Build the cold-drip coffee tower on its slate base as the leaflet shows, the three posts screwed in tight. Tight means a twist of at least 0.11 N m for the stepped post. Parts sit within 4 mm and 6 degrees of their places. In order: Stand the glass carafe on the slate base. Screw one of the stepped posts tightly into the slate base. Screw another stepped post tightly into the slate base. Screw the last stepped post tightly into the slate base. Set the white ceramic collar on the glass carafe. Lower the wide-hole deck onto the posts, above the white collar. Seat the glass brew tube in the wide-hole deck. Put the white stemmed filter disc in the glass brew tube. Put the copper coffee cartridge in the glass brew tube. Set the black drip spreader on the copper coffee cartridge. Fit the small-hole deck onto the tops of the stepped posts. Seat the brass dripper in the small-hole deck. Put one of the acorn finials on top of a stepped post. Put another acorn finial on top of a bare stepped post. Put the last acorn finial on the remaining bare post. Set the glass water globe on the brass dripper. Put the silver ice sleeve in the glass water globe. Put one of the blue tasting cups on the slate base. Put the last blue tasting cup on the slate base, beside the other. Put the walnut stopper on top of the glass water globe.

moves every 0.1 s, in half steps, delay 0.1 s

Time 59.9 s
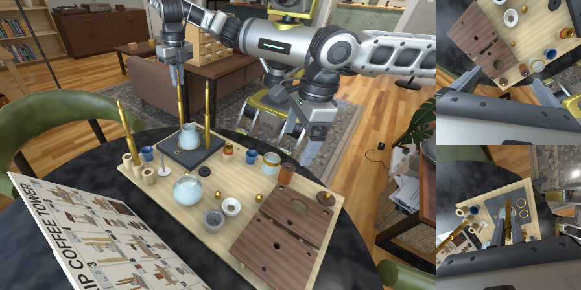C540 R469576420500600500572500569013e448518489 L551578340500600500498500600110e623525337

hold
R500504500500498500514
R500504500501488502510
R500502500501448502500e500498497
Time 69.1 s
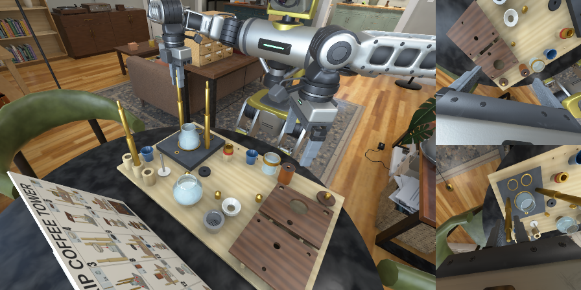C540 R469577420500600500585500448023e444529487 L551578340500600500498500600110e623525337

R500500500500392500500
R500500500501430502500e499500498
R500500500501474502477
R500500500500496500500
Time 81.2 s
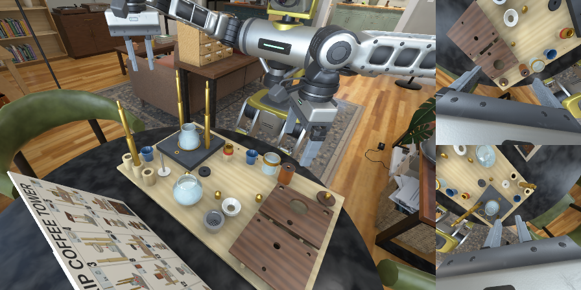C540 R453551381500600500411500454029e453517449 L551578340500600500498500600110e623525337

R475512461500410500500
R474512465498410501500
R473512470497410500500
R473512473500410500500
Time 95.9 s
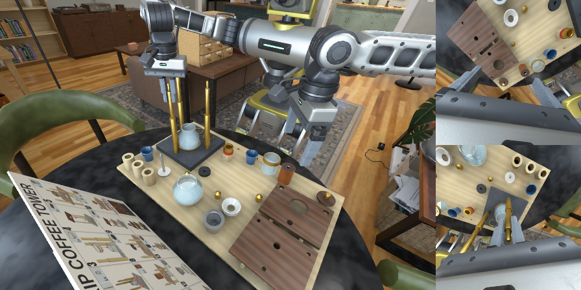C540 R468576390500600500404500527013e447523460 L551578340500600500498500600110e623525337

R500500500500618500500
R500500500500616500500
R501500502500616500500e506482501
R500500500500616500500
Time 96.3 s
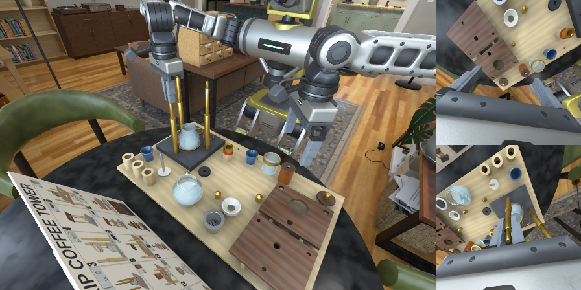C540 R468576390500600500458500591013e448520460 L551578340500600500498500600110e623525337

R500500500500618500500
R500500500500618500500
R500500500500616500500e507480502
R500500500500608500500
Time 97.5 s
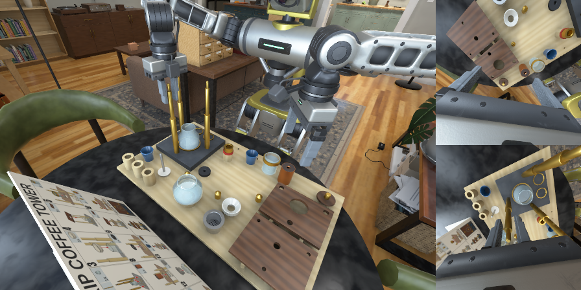C540 R468576390500600500565500576023e449516460 L551578340500600500498500600110e623525337

R500502500500388500500
R500502500500384500500
R500500500500382500500e497510500
R500498500500382500500
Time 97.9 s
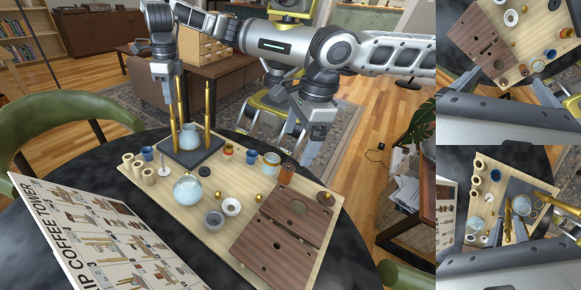C540 R468577390501600500487500599023e448520460 L551578340500600500498500600110e623525337

R500500500500384500500
R500502500500384500500
R500500500500382500500
R500500500500382500500e497508500
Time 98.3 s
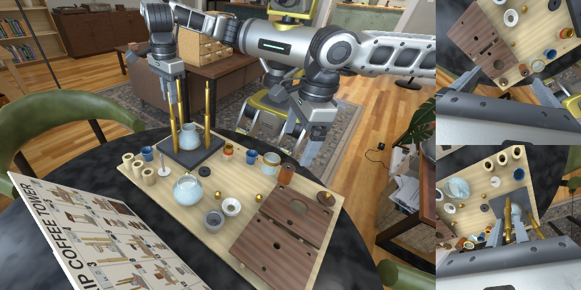C540 R468577390500600501416500554023e447523459 L551578340500600500498500600110e623525337

R500500500500384500500
R500500500500384500500
R500500500500384500500
R500500500499384498500
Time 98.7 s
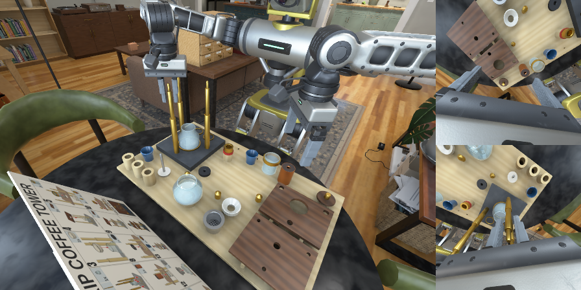C540 R468576390500600501404500472023e447525459 L551578340500600500498500600110e623525337

R501500502499384498500e497510503
R500500500500382500500
R500500500500382500500
R500502500500384500500e499506498
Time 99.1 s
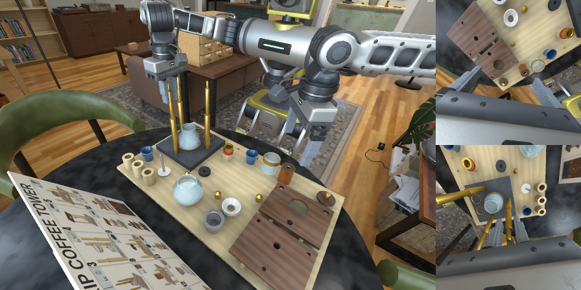C540 R468577390500600500459500409023e446528459 L551578340500600500498500600110e623525337

R500500500500384500500
R500500500500384500500
R500500500500384500500
R499500498500382500500
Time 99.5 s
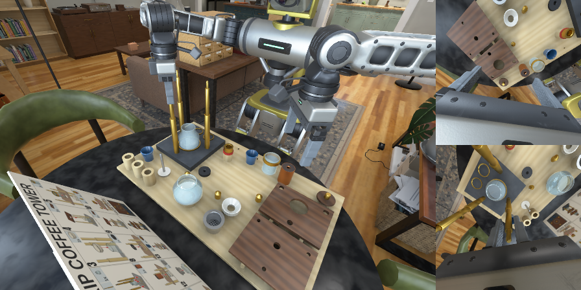C540 R468577391500600500542500409023e446530459 L551578340500600500498500600110e623525337

R500500500500382500500e500504497
R500500500500384500500
R500498500500384500500
R500500500500392500500
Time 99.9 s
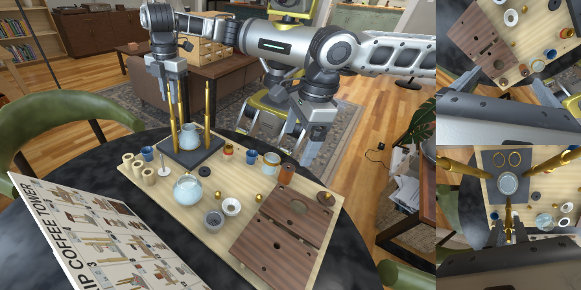C540 R468576390500600500596500473023e446532459 L551578340500600500498500600110e623525337

R500502500500430500500
R500500500500474500477
hold
hold
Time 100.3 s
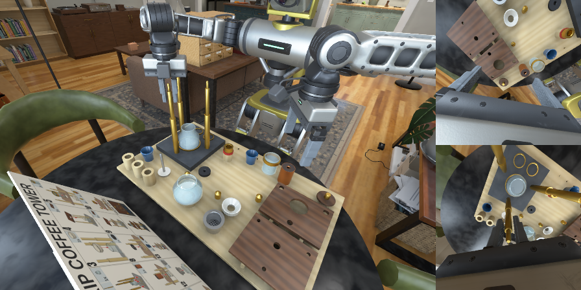C540 R468577390500600500600500504013e445533458 L551578340500600500498500600110e623525337

hold
R500500500500508500500
R500500500500548500500
R500500500500592500500e501488502
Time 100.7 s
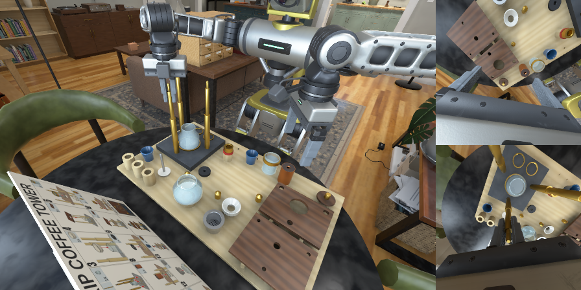C540 R468577390500600500599500489013e446532458 L551578340500600500498500600110e623525337

R500500500500612500500
R500500500500616500500
R500500500500616500500
R500500500500616500500e503488500
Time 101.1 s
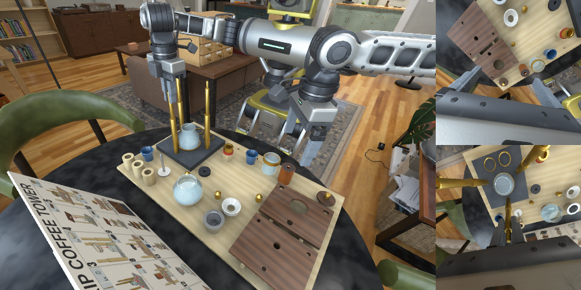C540 R468577390500600500559500419013e446530459 L551578340500600500498500600110e623525337

R500500500500616500500
R500500500500618500500
R498500501500618500500
R498500501500616500500e503486500
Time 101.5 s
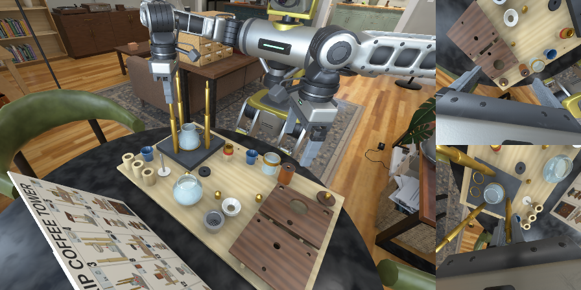C540 R468577390500600500476500403013e446528459 L551578340500600500498500600110e623525337

R498500501500616500500
R500500500500618500500
R500500500500618500500
R500500503500616500500
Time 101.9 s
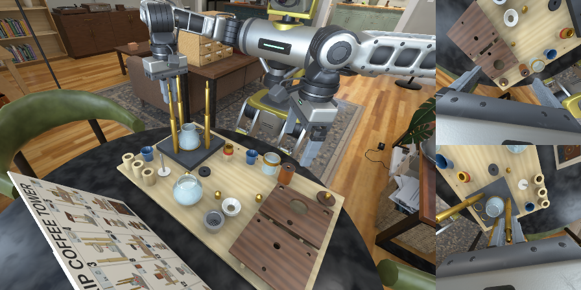C540 R468577390500600500411500455013e447526459 L551578340500600500498500600110e623525337

R500500503500616500500e504484502
R501500502500616500500
R501500502500618500500
R501500502500618500500
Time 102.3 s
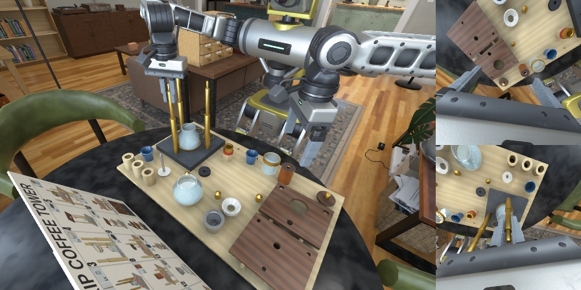C540 R468577390500600500408500538013e447523459 L551578340500600500498500600110e623525337

R501500502500616500500e504484502
R501500502500616500500
R501500502500616500500
R501500502500616500500
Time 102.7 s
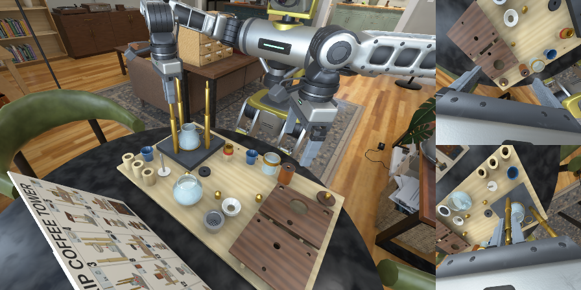C540 R468577390500600500469500595013e448521460 L551578340500600500498500600110e623525337

R501500502500616500500e506484501
R501500502500618500500
R500500500500618500500
R500500500500608500500
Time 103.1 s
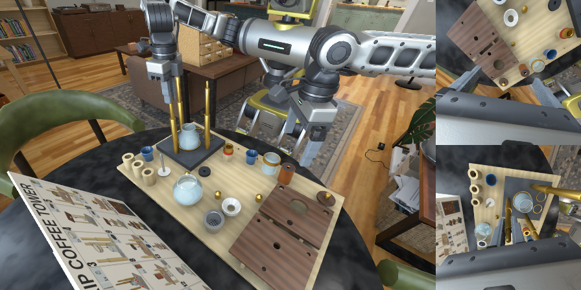C540 R468577390500600500552500586013e449518460 L551578340500600500498500600110e623525337

R500500500500568500500
R500500500500526500500
hold
hold
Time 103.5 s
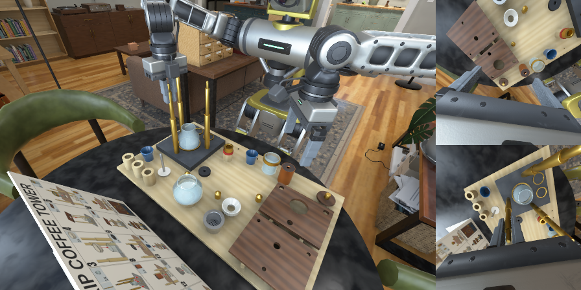C540 R468577390500600500575500566013e449517460 L551578340500600500498500600110e623525337

R500500500500500500514
R500500500500492500510e503494500
R500500500500450500500
R500500500500408500500
R500502500500388500500
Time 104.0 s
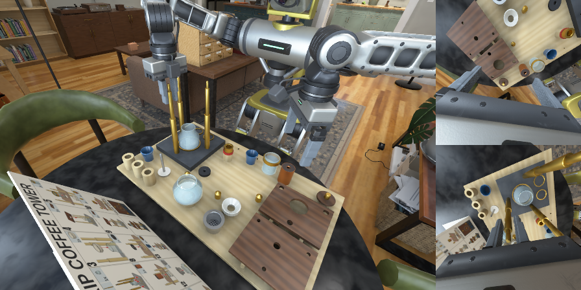C540 R468577390500600500557500582023e449517460 L551578340500600500498500600110e623525337

R500500500500382500500
R500500500500380500500
R500500500500382500500e496512498
R500500500500382500500
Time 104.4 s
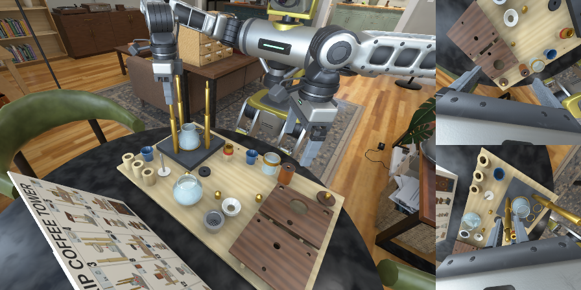C540 R468577390500600500474500597023e448521460 L551578340500600500498500600110e623525337

R500500500500382500500
R500502500500382500500e497510500
R500500500500382500500
R500498500500382500500
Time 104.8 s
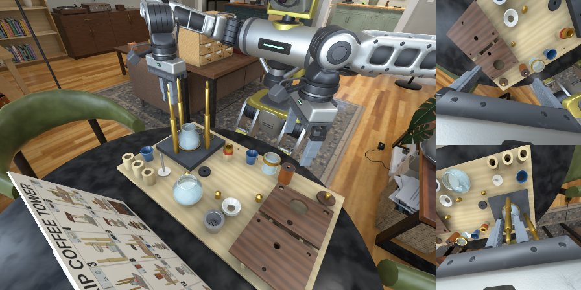C540 R468577390500600500410500543023e447523459 L551578340500600500498500600110e623525337

R500500500500382500500
R500500500499382498500
R500500500500382500500e497508503
R500500500500382500500
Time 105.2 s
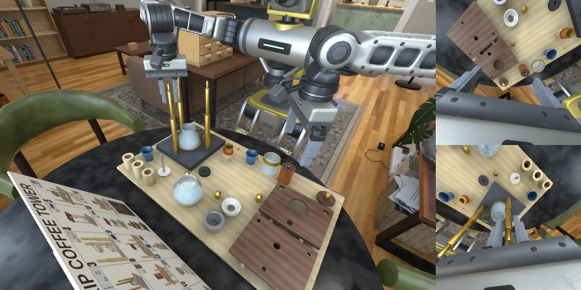C540 R468577390500600500409500458023e446526459 L551578340500600500498500600110e623525337

R500502500500382500500
R500502500500382500500
R500500500500382500500e498506501
R500500500500382500500
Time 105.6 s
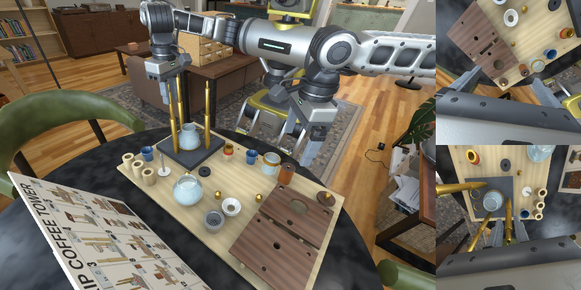C540 R468577391500600500473500404023e446529459 L551578340500600500498500600110e623525337

R500500500500390500500
R500500500500430500500
R500498500500474500477
R500500500
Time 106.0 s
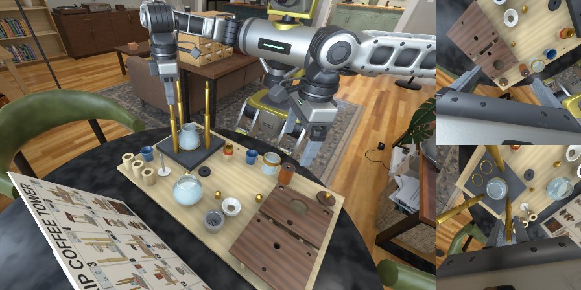C540 R468577391500600500536500407022e446530459 L551578340500600500498500600110e623525337

hold
hold
R500500500500508500500
R500500500500548500500
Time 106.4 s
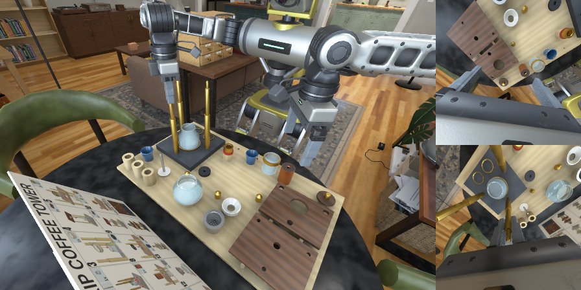C540 R468577390500600500534500406013e446530459 L551578340500600500498500600110e623525337

R500500500500592500500e503488500
R500500500500614500500
R500500500500618500500
R500500500500618500500
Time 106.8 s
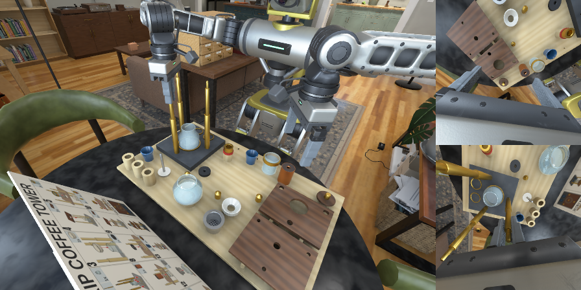C540 R468577390500600500460500408013e446528459 L551578340500600500498500600110e623525337

R500500500500618500500e503486500
R500500500500618500500
R500500500500618500500
R500500500500618500500
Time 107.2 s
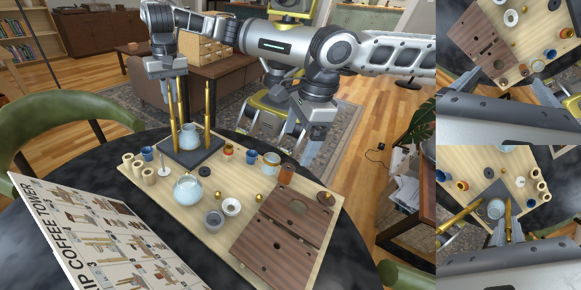C540 R468577390500600500404500471013e447526459 L551578340500600500498500600110e623525337

R501500502500618500500e503486503
R501502502500618500500
R500502500500618500500
R500502500500618500500
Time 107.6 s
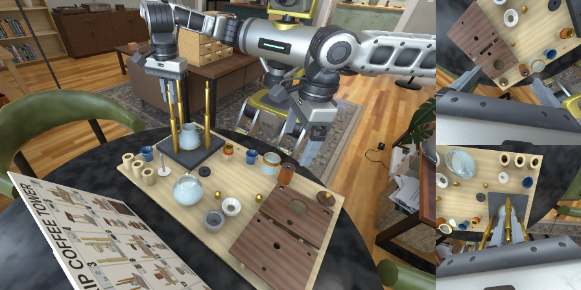C540 R468577390500600500416500555013e447523459 L551578340500600500498500600110e623525337

R500502500500618500500e505482503
R500502500500618500500
R501502502500620500500
R500502500500620500500
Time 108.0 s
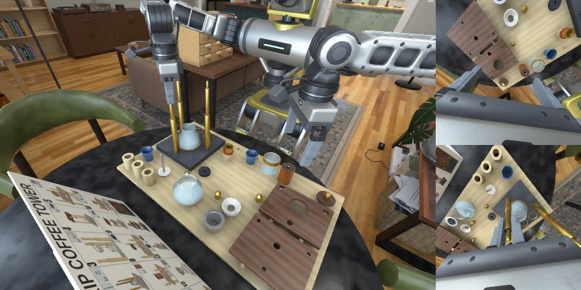C540 R468577390500600500488500599013e448520460 L551578340500600500498500600110e623525337

R500502500500620500500
R500502500500620500500e506484501
R498500501500612500500
R498500501500572500500
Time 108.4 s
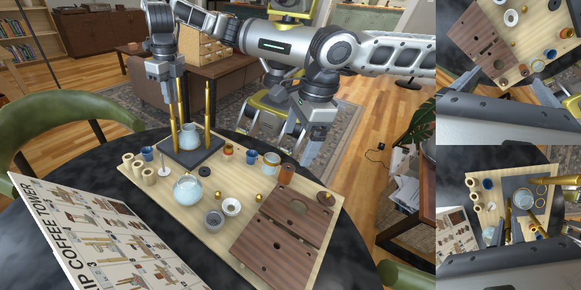C540 R468577390500600500566500575012e449517460 L551578340500600500498500600110e623525337

hold
hold
hold
R500500500500502500515 L487518497500514500500
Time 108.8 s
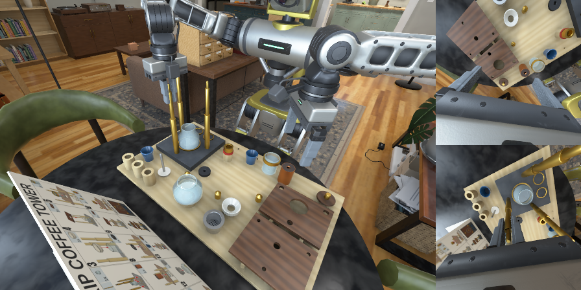C540 R468577390500600500575500566013e449517460 L551578340500600500498500600110e623525337

R500498500500502500511 L473538496500530500500
R500480500500500500500 L461556493500552500500
R500460500 L450566492500572500461
R500448500 L441574494500584500500
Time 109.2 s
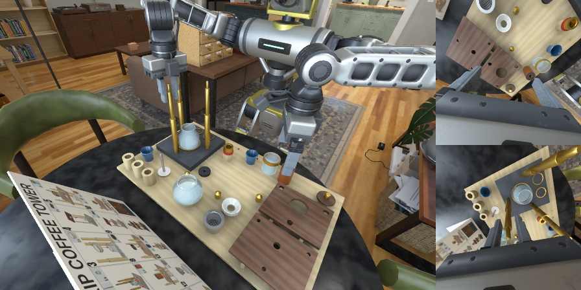C540 R468573391500600500575500566028e450515460 L543589339500600500534500594098e615529334

R500444500 L434578495500588500500e430526488
R500442500 L427580493498588501500e421528492
R497442503501496502500 L422582494498588501500e419534496
R485440510505478506500 L431578492498588501500
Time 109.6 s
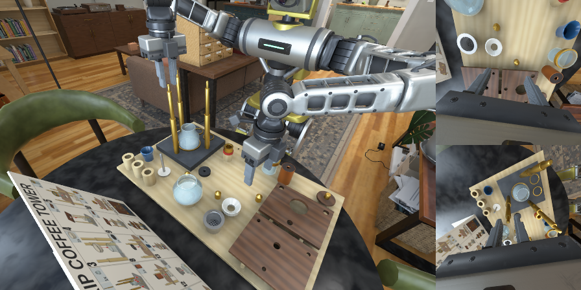C540 R467561391500600500574500567024e452511461 L528606338501600500584500555071e598536332

R471438519509458511500 L443572487500586500500
R458446527511440517500 L456566484501580502500
R448462535512428521500 L467560485500570503500
R445478537509420524500e495496541 L480552488500550503500
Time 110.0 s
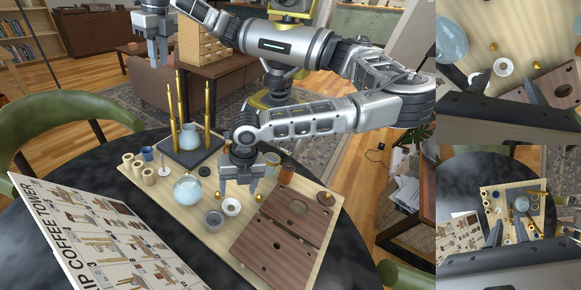C540 R459550396487599505541501591024e453508463 L518620335500600500600500499071e587544333

R448490540505416522500 L489542493500530500500
R452506542501416517500 L495524497
R457520546500414513500 L499508498498504501500
R465532552501412507500
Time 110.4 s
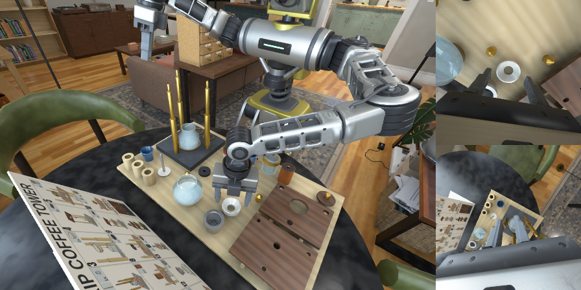C540 R449550405474596493480501598024e449512478 L516626334500600500599500485071e585548334

R472536557503410500500
R474534560506410492500
R477526560511412488500e502542568
R478510562518414488500e505526547
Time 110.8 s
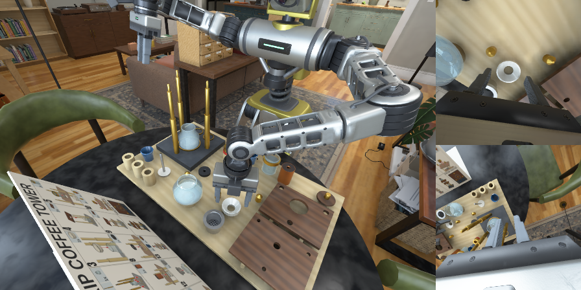C540 R443557418486598483424500565024e447524496 L516626334500600500599500485071e585547334

R477496563522416489500e504514527
R476486562522420492500
R475482557521430493500
R477484547516448497500
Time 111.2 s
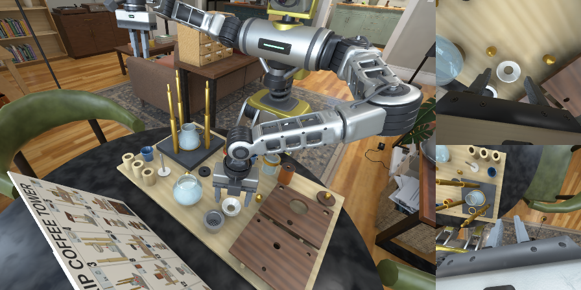C540 R438555431499600495401500514024e448526500 L516626334500600500599500485071e585547334

R480488535512466498500
R488492520506484501500
hold
R500500500501500502500
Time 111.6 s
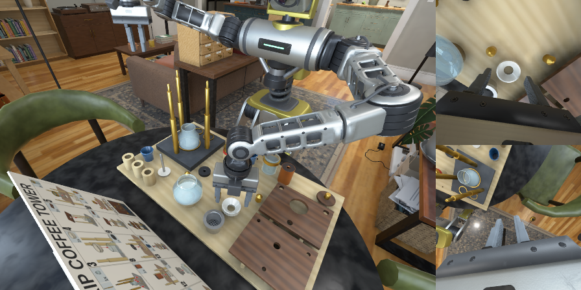C540 R435553436500600500400500498024e448527501 L517626334500600500599500485071e585547334

hold
L500502500
L500514500
L500528500502500499500
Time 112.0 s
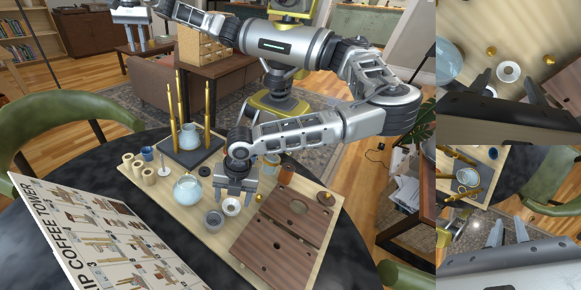C540 R435553436500600500400500498024e448527501 L516627334500600500599500485071e585548334

L500534500
L500530503
L500516500
hold
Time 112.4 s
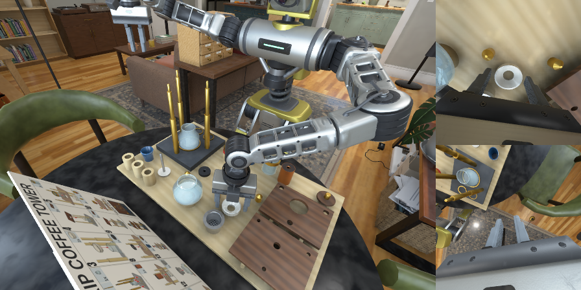C540 R435553436500600500400500498024e448527501 L517633334500600500599500485071e583551334

L500500500
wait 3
L500500500500500500478
hold
hold
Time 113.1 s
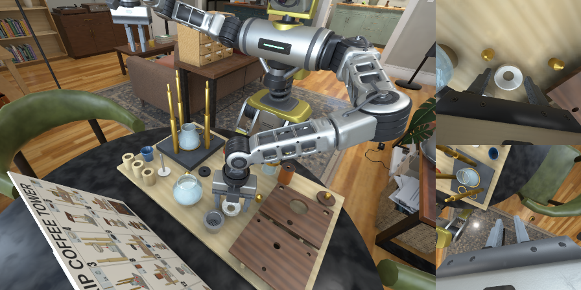C540 R435553436500600500400500498024e448527501 L517633334500600500599500485055e583551334

hold
L500488500
L498468501500502500492
L495444509498510501500
